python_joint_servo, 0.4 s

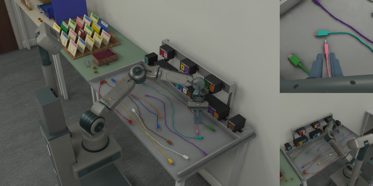R joints -14 62 -70 71 26 77 80, 585 -290 55, -29 -42 -86, -83 56 1, 15. Torso joints 330. Base. Camera -366 -1210 1279, 41 67 -62, 84 -54 -2
arm.servo_j([-0.245, 1.075, -1.223, 1.234, 0.452, 1.336, 1.405])
arm.gripper.move(0.015)
torso.move(0.330)
base.move(0.000, 0.000, 0.000)

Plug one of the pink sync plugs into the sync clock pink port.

arm.servo_j([-0.232, 1.082, -1.213, 1.272, 0.458, 1.288, 1.387])
